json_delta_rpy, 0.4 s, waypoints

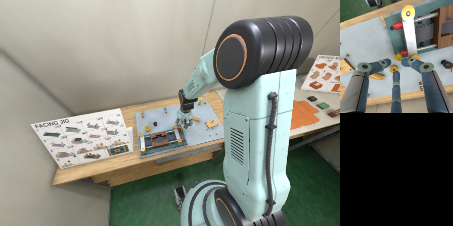R 407 15 109, 1 0 -100, 71 70 1, 28, tips 0 -22 146, 19 11 146, -19 11 146. Base. Camera 44 192 734, 59 -15 -79, -24 -97 0

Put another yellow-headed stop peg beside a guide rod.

{"arm": {"position": {"x": 106.8, "y": -116.6, "z": 3.9}, "rotation": {"roll": -0.3, "pitch": 0.5, "yaw": -0.1}, "thumb": {"thumb_x": 0.0, "thumb_y": 0.2, "thumb_z": 0.0}, "index": {"index_x": 0.6, "index_y": 0.4, "index_z": 0.1}, "middle": {"middle_x": -0.1, "middle_y": 0.1, "middle_z": 0.0}}, "base": {"forward": -0.1, "left": 0.1, "turn_left": 0.0}}
